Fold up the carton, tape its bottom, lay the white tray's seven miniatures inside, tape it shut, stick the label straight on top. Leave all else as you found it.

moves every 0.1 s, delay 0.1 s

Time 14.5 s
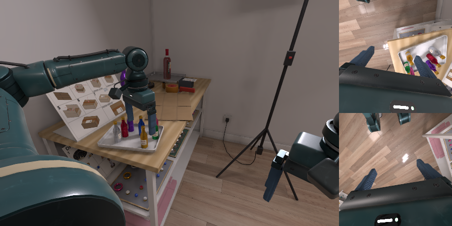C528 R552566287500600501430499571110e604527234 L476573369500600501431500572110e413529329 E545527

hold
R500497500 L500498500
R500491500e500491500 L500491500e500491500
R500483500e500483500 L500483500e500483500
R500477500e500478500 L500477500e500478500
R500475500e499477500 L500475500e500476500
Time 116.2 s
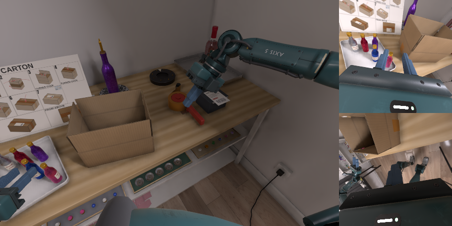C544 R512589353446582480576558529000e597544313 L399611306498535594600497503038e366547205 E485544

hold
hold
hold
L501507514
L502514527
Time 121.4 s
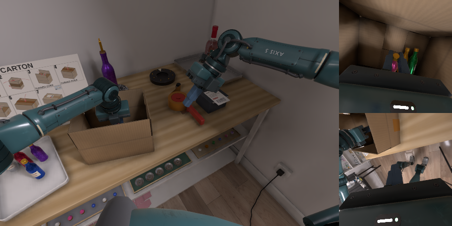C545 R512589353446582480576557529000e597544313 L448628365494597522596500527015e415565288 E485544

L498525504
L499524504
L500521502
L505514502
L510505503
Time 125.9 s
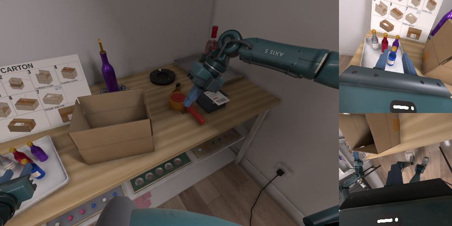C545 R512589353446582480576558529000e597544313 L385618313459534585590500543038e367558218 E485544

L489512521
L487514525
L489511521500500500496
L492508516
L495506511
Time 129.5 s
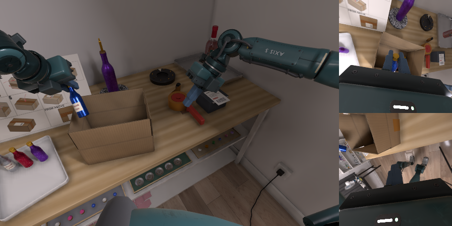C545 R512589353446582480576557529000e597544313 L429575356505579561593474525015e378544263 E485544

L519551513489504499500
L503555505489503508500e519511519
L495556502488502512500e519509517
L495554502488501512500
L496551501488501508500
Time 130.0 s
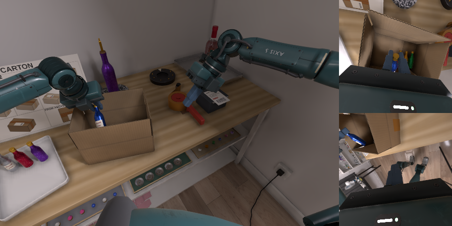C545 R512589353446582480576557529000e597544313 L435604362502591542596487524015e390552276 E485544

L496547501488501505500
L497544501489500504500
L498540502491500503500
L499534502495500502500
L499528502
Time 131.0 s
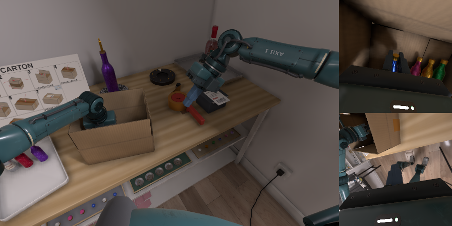C545 R512589353446582480576557529000e597544313 L433642365495598521597500524015e410567285 E485544

L500504500
hold
hold
L500500500500500500511
hold
hold
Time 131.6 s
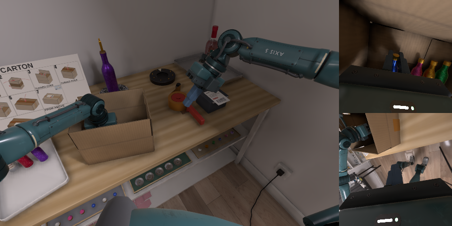C545 R512589353446582480576558529000e597544313 L433643365494597522597500524015e412568285 E485544

hold
L500497500
L500483500
L499466501501501500512e485481500
L500447502506506499500e473473496
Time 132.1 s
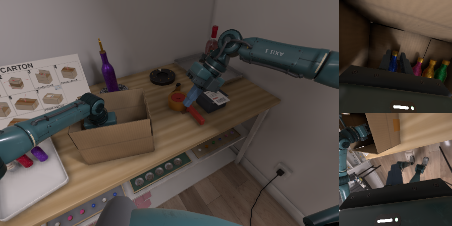C545 R512589353446582480576558529000e597544313 L433640365494597522597500525026e410567285 E485544

L501434503511511499500
L499429503513511499500
L495429502514508499500
L482431499519503503500
L468439494523498507500
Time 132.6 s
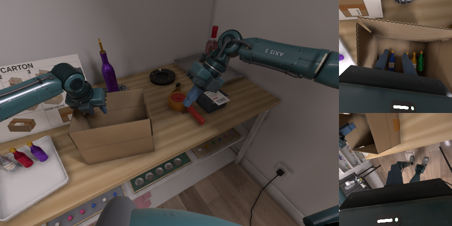C545 R512589353446582480576558529000e597544313 L432606366500591541599496509038e393552279 E485544

L452454485526492509500
L443473476526488509500
L443494465523488507500
L447510456520488505500
L455522452516489503500
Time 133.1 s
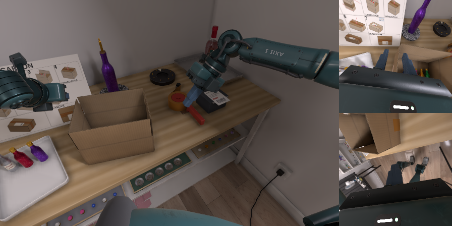C545 R512589353446582480576558529000e597544313 L407585355479562576597504524038e373549253 E485544

L461530451513491502500
L464537453510493502500
L466543458509494502500
L473551478508496503500
L480555498507499504500e505521507
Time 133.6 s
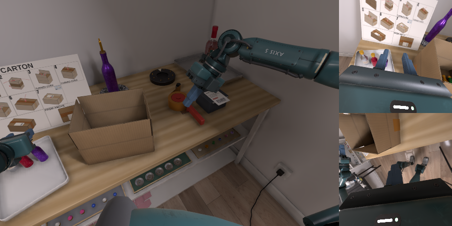C545 R512589353446582480576558529000e597544313 L385602329464541584592499540038e366554224 E485544

L490538504504501503500
hold
hold
L500499500
hold
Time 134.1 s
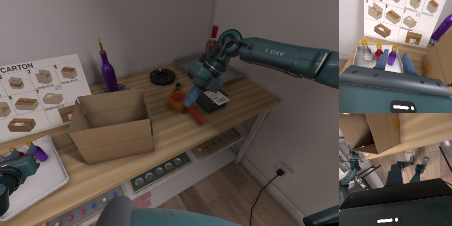C545 R512589353446582480576558529000e597544313 L379617329462534586591500541038e368560226 E485544

hold
L494507513
L488514524
L488515526
L490512521500500500496
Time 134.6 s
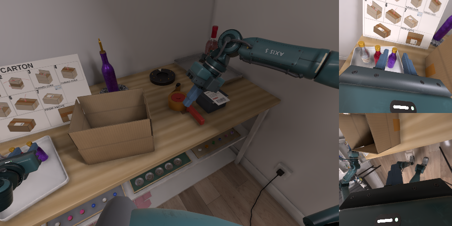C545 R512589353446582480576557529000e597544313 L377620335462534586591500541038e369563230 E485544

L492508516
L494506511
L498503506
hold
hold
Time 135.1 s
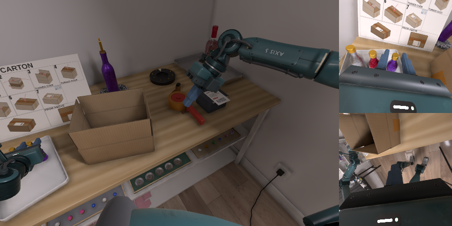C545 R512589353446582480576557529000e597544313 L373625342462534586591500541034e371566236 E485544

L500500500500500500466
hold
hold
hold
hold
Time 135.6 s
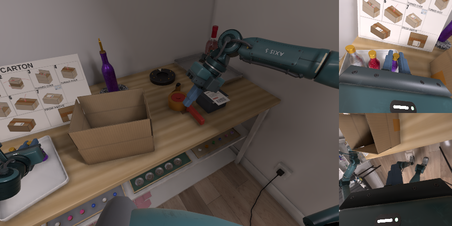C545 R512589353446582480576558529000e597544313 L373625343462534586591500541015e371566236 E485544

hold
L500499500
L500493500
L499488500
L500491500
L500496500
hold
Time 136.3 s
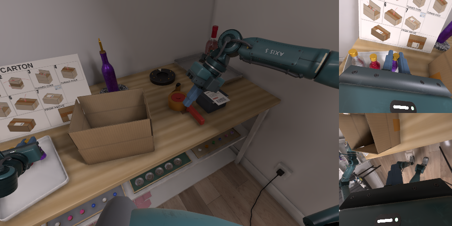C545 R512589353446582480576558529000e597544313 L373622342462534586591500541015e370565235 E485544

hold
L501474501
L503448502500500499500
L505437502496501496500
L510441503493503494500
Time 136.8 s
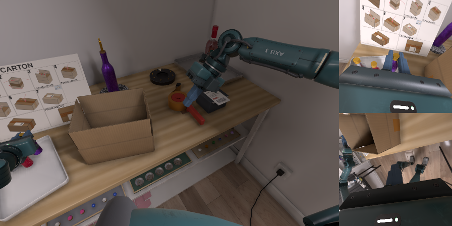C545 R512589353446582480576558529000e597544313 L374610343462534586591500541015e368559233 E485544

L517443506491504492500e495470499
L524446508490505490500e498473507
L533451511490505489500e501476517
L542457513489506490500e504482526
L549467515489506490500e508485535
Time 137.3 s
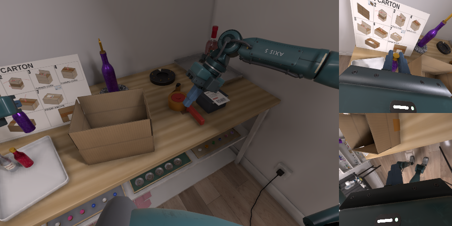C545 R512589353446582480576558529000e597544313 L385580346476553581594491534015e366544234 E485544

Re500500500 L554476517489505489500e512486541
L558489518489505490500e517490544
L560501518490505490500e520495544
L560512518490505490500e524499544
L557521517490505490500
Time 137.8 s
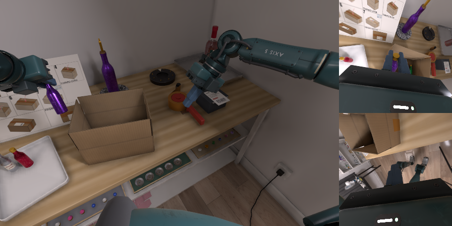C545 R512590353446582480576557529000e597544313 L415570355496572569594480527015e374538256 E485544

L552533514490505490500
L543542511489505492500
L522549507489504500500
L504553503488503508500
L496555502488502511500
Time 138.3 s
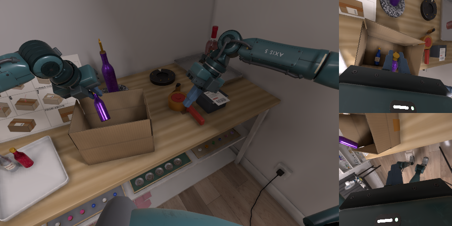C545 R512590353446582480576557529000e597544313 L439589362511585552594474524015e387545274 E485544

L495554502488501511500e523512518
L496550502488501509500
L497545502488501506500
L498542501489501503500
L498541501491500502500
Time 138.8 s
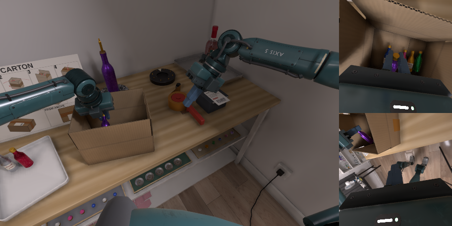C545 R512589353446582480576557529000e597544313 L437618363497595531597496524015e400553284 E485544

L498534502495500502500
L499527502
L499525503
L499524504
L500521503
